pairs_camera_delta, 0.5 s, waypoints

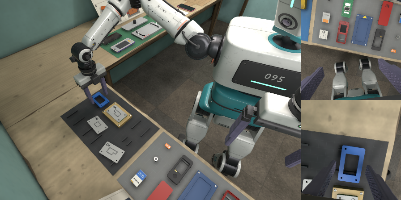R -257 -18 832, 0 63 78, 69 -57 45, 70. L 263 122 407, 0 62 78, -92 -30 24, 128. Base. Camera 681, 0 -62 -78

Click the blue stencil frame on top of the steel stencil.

R: position x=-2 y=+2 z=+5 rotation rx=+0.5 ry=+0.1 rz=+0.6 | L: position x=+1 y=+0 z=+0 | base forward=+0 left=+0 turn_left=+0.0
